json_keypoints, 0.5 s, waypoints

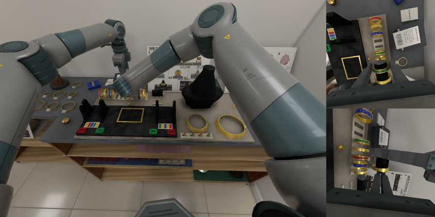R 761 67 150, 87 -11 -47, 47 -7 88, 4. L 775 138 149, 1 1 -100, 99 -13 1, 62. Base. Head -6 46. Camera 138 -8 549, 69 -8 -72, -11 -99 0
{"right": {"points": [655.6, 80.3, 207.1, 754.8, 67.4, 139.7, 766.2, 65.8, 161.2]}, "left": {"points": [773.5, 136.8, 269.5, 815.0, 133.0, 149.8, 734.0, 143.9, 149.2]}, "base": [0.0, 0.0, 0.000], "head": [-0.108, 0.799]}

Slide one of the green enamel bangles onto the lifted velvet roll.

{"right": {"points": [655.4, 80.4, 207.3, 755.7, 67.4, 141.9, 765.0, 66.0, 159.5]}, "left": {"points": [769.3, 107.6, 268.1, 808.3, 104.1, 148.3, 732.1, 113.8, 147.9]}, "base": [0.0, -0.2, 0.000]}
